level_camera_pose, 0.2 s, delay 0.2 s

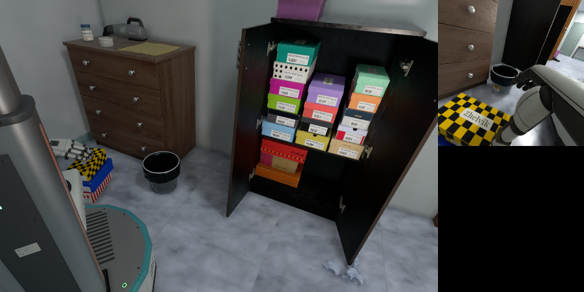R -806 880 1186, 25 88 41, 96 -27 0, 136, tips 21 -18 174, 30 151 176, 5 152 177, -18 152 172, -39 146 146. Base. Camera 1227, 2 55 83, 100 -4 0
R298720547525588541596473500136t500500500i500500500m500500500r500500500l500500500 B500500500

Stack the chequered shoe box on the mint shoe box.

R294731545526588539596474494136l499503498
